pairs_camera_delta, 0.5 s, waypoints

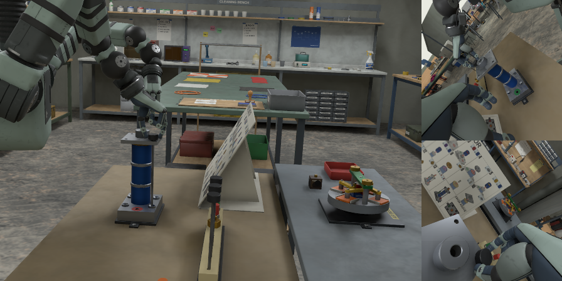R -150 -16 1306, -4 98 21, 99 2 12, 14, tips 14 21 105, 13 58 105, 6 37 53, -8 36 47. L -192 -87 1557, -4 98 21, -21 -21 95, 52, tips 12 -7 105, 20 -71 105, 5 -71 105, -9 -34 55. Base. Camera 502, 4 -98 -21

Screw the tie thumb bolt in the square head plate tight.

R: position x=+0 y=+0 z=+1 rotation rx=+2.6 ry=-57.8 rz=-12.2 grip=+4 thumb thumb_x=-1 thumb_y=-2 thumb_z=+0 index index_x=+0 index_y=+2 index_z=+0 middle middle_x=+0 middle_y=+0 middle_z=+5 ring ring_x=+0 ring_y=-1 ring_z=+5 | L: position x=+0 y=+0 z=+1 rotation rx=+0.0 ry=+0.0 rz=+0.0 grip=+1 thumb thumb_x=+0 thumb_y=+0 thumb_z=+0 index index_x=+0 index_y=-1 index_z=+0 middle middle_x=+0 middle_y=-1 middle_z=+0 ring ring_x=+0 ring_y=+0 ring_z=+0 | base forward=+0 left=+0 turn_left=+0.0
